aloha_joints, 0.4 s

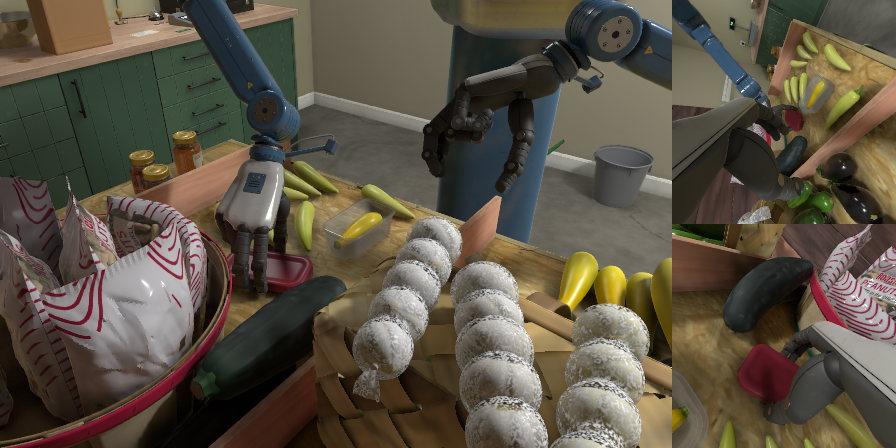R joints -1 81 -48 118 5 -42 87, 487 -499 878, 0 -1 -100, 98 -18 0, 93, tips 22 10 177, 33 123 178, 9 124 178, -14 58 84, -30 58 76. L joints 37 24 -65 126 46 -64 -48, 484 -150 1084, 51 -27 -81, 47 88 0, 88, tips 21 -12 177, 34 -121 178, 9 -121 178, -14 -57 94, -30 -55 85. Torso joints 596. Camera 1270 -272 1467, -84 -11 -53, -11 99 -2
[0.640, 0.427, -1.136, 2.208, 0.808, -1.114, -0.844, 0.65, 0.021, -0.012, 0.177, 0.034, -0.121, 0.178, 0.009, -0.121, 0.178, -0.014, -0.057, 0.094, -0.030, -0.055, 0.085, -0.009, 1.406, -0.837, 2.059, 0.087, -0.735, 1.526, 0.68, 0.022, 0.010, 0.177, 0.033, 0.123, 0.178, 0.009, 0.124, 0.178, -0.014, 0.058, 0.084, -0.030, 0.058, 0.076, 0.596]

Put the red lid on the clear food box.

[0.640, 0.428, -1.136, 2.208, 0.808, -1.114, -0.844, 0.65, 0.021, -0.012, 0.176, 0.034, -0.121, 0.178, 0.009, -0.120, 0.178, -0.014, -0.057, 0.094, -0.030, -0.055, 0.085, -0.013, 1.511, -0.835, 2.140, 0.098, -0.654, 1.485, 0.57, 0.022, 0.022, 0.176, 0.033, 0.116, 0.178, 0.009, 0.118, 0.177, -0.014, 0.059, 0.080, -0.031, 0.059, 0.073, 0.596]
